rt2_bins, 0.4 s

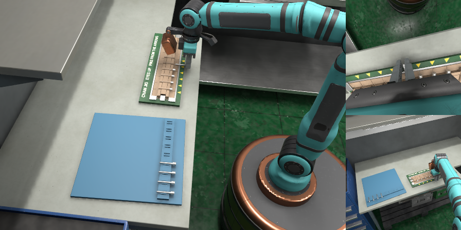R 519 -267 29, 0 0 -100, 15 99 0, 9. Camera 684 813 896, -7 -68 -73, -100 6 5

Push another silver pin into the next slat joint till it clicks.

0 142 125 128 128 129 128 254
